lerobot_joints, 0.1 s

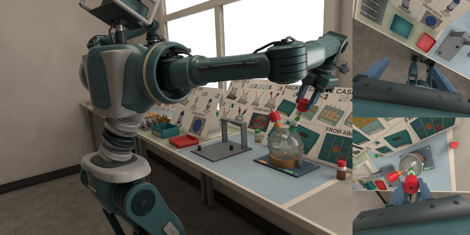R joints 100 78 -94 83 -64 89 -156, 446 -431 246, 6 41 -91, -28 -87 -41, 36. L joints 134 59 -104 114 120 -103 59, 359 258 379, 0 0 -100, 7 -100 0, 110. Torso joints 417. Base. Camera -470 -842 448, 63 74 -23, 75 -66 -9
{"right_j1.pos": 100.1, "right_j2.pos": 77.6, "right_j3.pos": -94.5, "right_j4.pos": 83.4, "right_j5.pos": -64.5, "right_j6.pos": 89.3, "right_j7.pos": -156.1, "right_grip.pos": 33, "left_j1.pos": 133.8, "left_j2.pos": 59.3, "left_j3.pos": -103.9, "left_j4.pos": 113.8, "left_j5.pos": 119.7, "left_j6.pos": -103.3, "left_j7.pos": 59.4, "left_grip.pos": 100, "t1.pos": 416.7, "forward.pos": 0.0, "left.pos": 0.0, "turn_left.pos": 0.0}

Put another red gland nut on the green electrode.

{"right_j1.pos": 98.9, "right_j2.pos": 77.6, "right_j3.pos": -94.4, "right_j4.pos": 84.3, "right_j5.pos": -64.7, "right_j6.pos": 87.9, "right_j7.pos": -160.8, "right_grip.pos": 0, "left_j1.pos": 133.8, "left_j2.pos": 59.3, "left_j3.pos": -103.9, "left_j4.pos": 113.8, "left_j5.pos": 119.7, "left_j6.pos": -103.3, "left_j7.pos": 59.5, "left_grip.pos": 100, "t1.pos": 416.7, "forward.pos": -0.1, "left.pos": -0.1, "turn_left.pos": 0.0}
